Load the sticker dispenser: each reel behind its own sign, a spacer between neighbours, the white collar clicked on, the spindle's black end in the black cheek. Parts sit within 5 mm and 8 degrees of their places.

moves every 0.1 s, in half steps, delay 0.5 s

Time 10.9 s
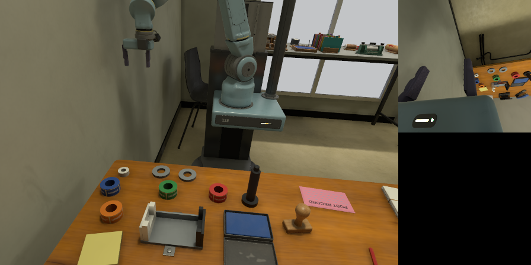C529 R453556475500600500600500491072e519464500

hold
R500504500
R500516500e500516500
R500530500e500532500
R500542500e500540500
R500550500e497542497
R500550500e497542499
R500542500e500542500
R500540500e500542500
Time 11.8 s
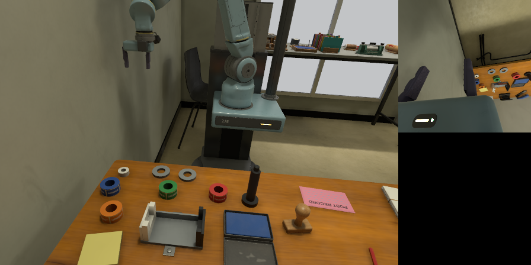C529 R453559475500600500600500491072e519465500

R500540500e500540500
R500538500e501540502
R500540500e500540500
R500538500e502538499
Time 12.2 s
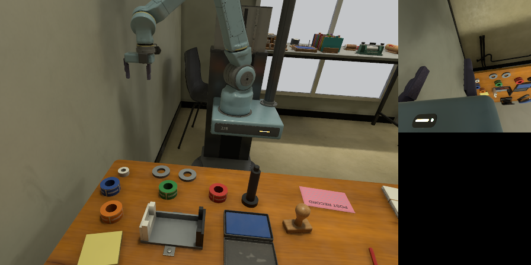C529 R453570475500600500600500491072e518475499

R500538500e500538500
R500530500e503538503
R500520500e506532504
hold
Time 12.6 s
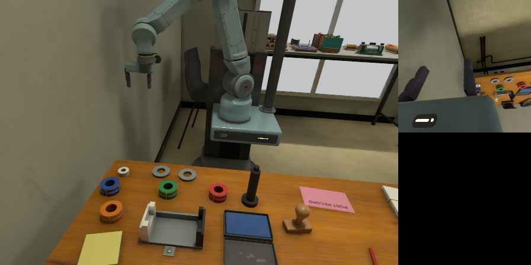C529 R453578475500600500600500491072e518484499

hold
hold
hold
hold
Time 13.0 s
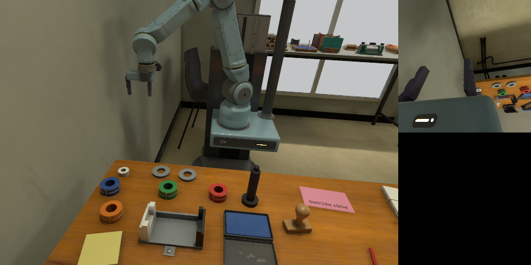C529 R453586475500600500600500491072e518492499

R501500493504496500500
R502498484507490501500
R504496472512480502500
R503492464518474501500
R502492458520472501500
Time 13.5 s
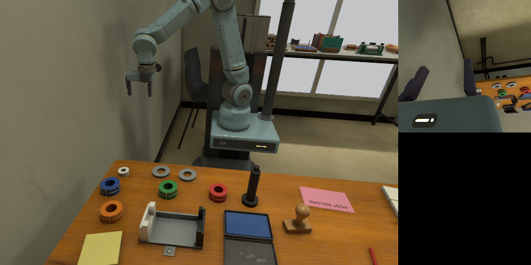C529 R453586475500600500600500491072e519494500

R503492455520470502500
R504492453519468503500
R504490453517468504500
R502490454517466504500
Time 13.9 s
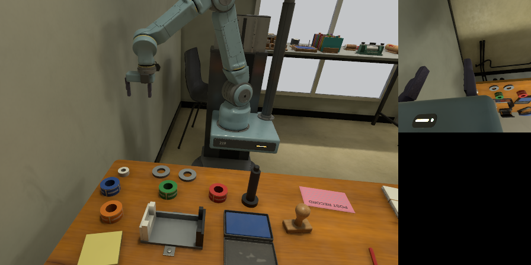C529 R453586472499600505600501499072e519494498

R504490451515466505500
R502490447513466505500
R502488447510466504500
R501490445510464504500
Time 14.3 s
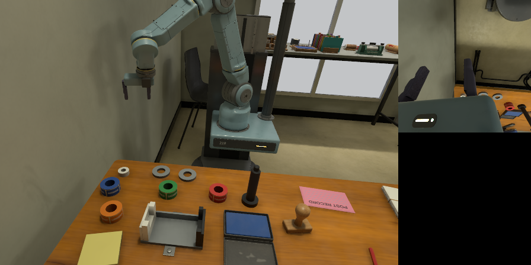C529 R454584462494598519597501522072e518496492

R502490447509464507500
R502490447508466508500
R503488445507466506500
R502488443507464506500
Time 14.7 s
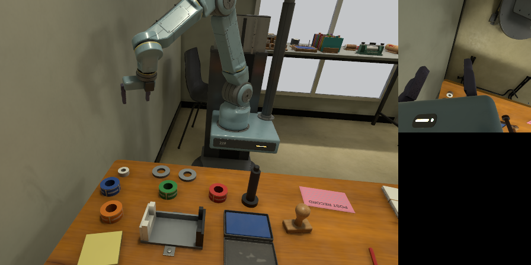C529 R455581451484595527588501547072e518497486

R501490445506464508500
R502490443506464508500
R502490443506464508500
R502488443503464507500
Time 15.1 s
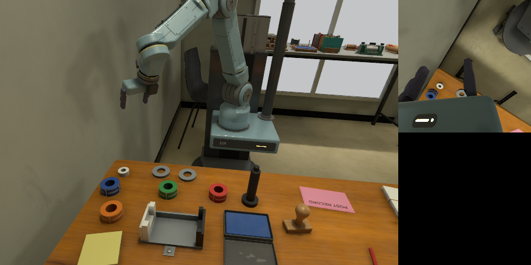C529 R455579440472592528573501569072e519499481

R502488443501466508500
R502490441501464508500
R503490440501464508500
R504488442501464508500
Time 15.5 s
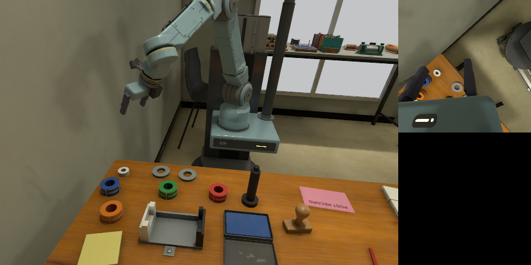C529 R456576427460589523551500586072e520500477

R504488442501464508500
R503488440501464508500
R503490440499464509500
R505490439499464507500
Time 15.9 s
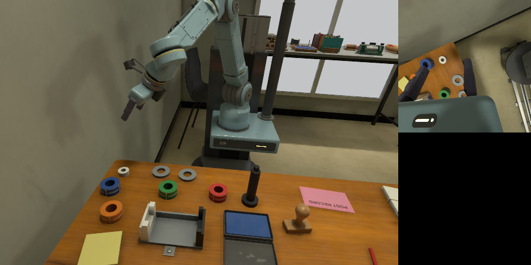C529 R456574414450585513525500597072e520501473

R505488439499464507500
R504490442499464507500
R504490446499466507500
R504492462498476505500
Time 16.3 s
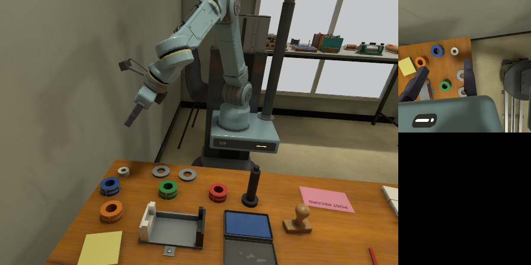C529 R457571401443582499498500600072e521502471

R504494472497484503500
R501496487
R498500496500498500500
hold
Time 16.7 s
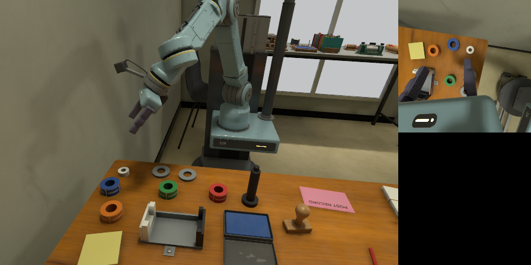C529 R459569387441579482470500596072e519504468

hold
R501514491500500500492
R500532478
R498556464
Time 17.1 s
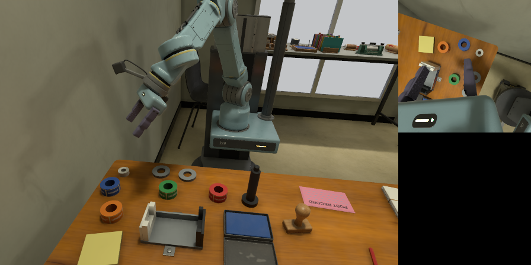C529 R459567381442577473458500591072e519505467

R496570454
R497584445e476552441
R496586443
R497584445
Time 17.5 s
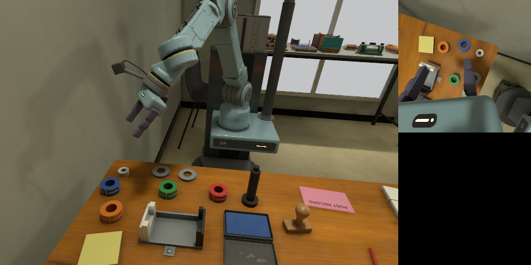C529 R459568380442577473458500591071e518505467

R498578449
R499558461
R500538474
R499518487
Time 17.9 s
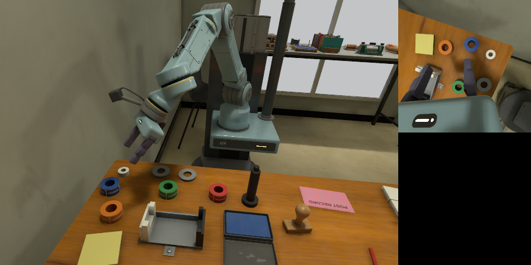C529 R459583371442577473458500591064e514514456

hold
hold
hold
R490512496
